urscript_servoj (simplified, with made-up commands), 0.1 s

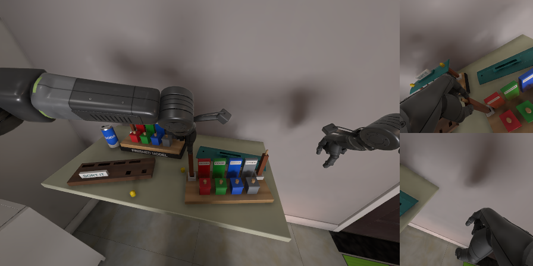R joints 115 79 -106 102 70 -66 45, 498 -465 120, 0 0 -100, 95 -31 0, 37, tips 15 11 124, 15 83 126, 6 43 74, -10 40 66, -21 39 59. L joints 127 25 -106 112 80 -77 91, 467 44 189, 0 0 -100, -100 -5 0, 4, tips 15 -33 124, 15 -61 125, 7 -45 63, -11 -43 56, -22 -42 51. Torso joints 255. Base. Camera 120 0 500, 81 2 -58, 3 -100 0
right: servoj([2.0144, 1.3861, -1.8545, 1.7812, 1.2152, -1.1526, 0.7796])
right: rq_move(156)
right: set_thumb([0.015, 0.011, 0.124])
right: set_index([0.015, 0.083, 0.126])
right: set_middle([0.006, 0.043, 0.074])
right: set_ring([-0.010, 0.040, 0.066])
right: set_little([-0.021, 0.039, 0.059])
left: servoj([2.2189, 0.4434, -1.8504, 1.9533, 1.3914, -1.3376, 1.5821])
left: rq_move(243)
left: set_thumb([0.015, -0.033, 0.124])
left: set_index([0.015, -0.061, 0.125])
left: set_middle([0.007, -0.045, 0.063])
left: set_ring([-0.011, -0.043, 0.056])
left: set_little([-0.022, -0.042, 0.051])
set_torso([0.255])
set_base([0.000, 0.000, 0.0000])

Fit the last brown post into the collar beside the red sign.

right: servoj([2.0139, 1.3866, -1.8549, 1.7797, 1.2160, -1.1512, 0.7781])
right: rq_move(157)
right: set_little([-0.022, 0.039, 0.060])
left: servoj([2.2189, 0.4438, -1.8502, 1.9530, 1.3916, -1.3371, 1.5807])
left: rq_move(255)
left: set_thumb([0.016, -0.043, 0.121])
left: set_index([0.017, -0.052, 0.122])
left: set_ring([-0.011, -0.043, 0.055])
left: set_little([-0.021, -0.041, 0.051])
set_base([0.000, 0.000, -0.0003])
